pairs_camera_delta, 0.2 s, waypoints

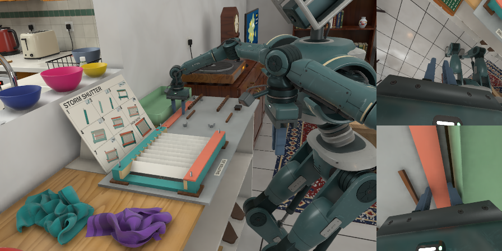R -48 -72 1693, 5 92 39, -94 -9 33, 39. L 215 52 780, 5 92 39, -1 -39 92, 18. Base. Camera 616, -5 -92 -39

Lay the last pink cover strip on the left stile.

R: position x=-1 y=-17 z=-7 grip=-10 | L: position x=+0 y=+0 z=+0 | base forward=+0 left=+0 turn_left=+0.0
